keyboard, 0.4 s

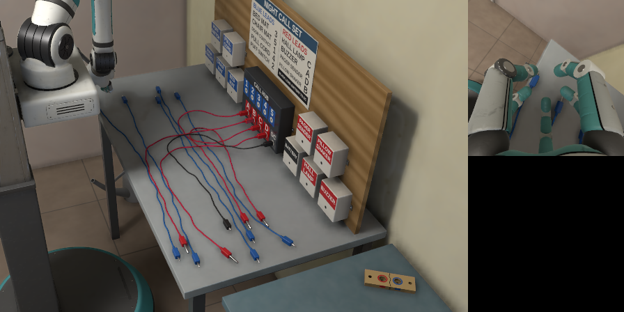R -436 1101 1867, -28 71 65, 96 22 17, 51, tips 0 -34 147, 32 -10 147, 20 26 146, -20 27 147, -31 -10 147. Base. Camera 1201, 3 60 80, 100 -5 0

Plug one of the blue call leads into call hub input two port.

> a9 f38 w20 l1 x1
